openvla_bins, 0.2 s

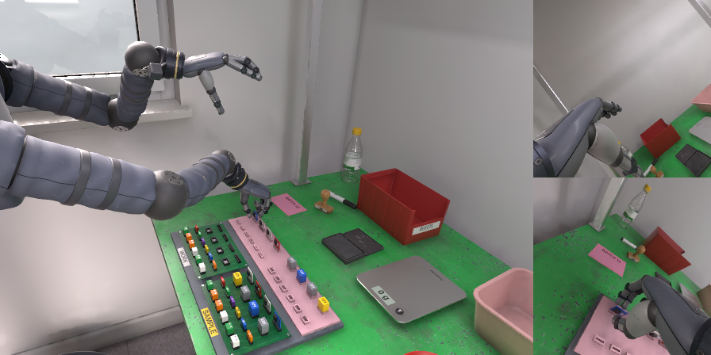R -35 107 1141, -2 88 47, 91 -18 38, 18, tips 15 31 124, 24 63 125, 6 63 125, -10 40 66, -21 39 59. L -66 -198 875, 63 62 47, -75 64 16, 96, tips 15 12 123, 21 -106 124, 4 -106 125, -13 -107 122, -28 -104 102. Base. Camera 1421, 3 -89 -46

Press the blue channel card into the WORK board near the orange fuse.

128 128 128 128 128 128 41 129 129 128 128 127 128 128 126 128 128 128 128 128 128 128 128 128 128 128 128 128 255 128 128 128 128 128 128 128 128 128 128 128 128 128 128 128 128 128 128
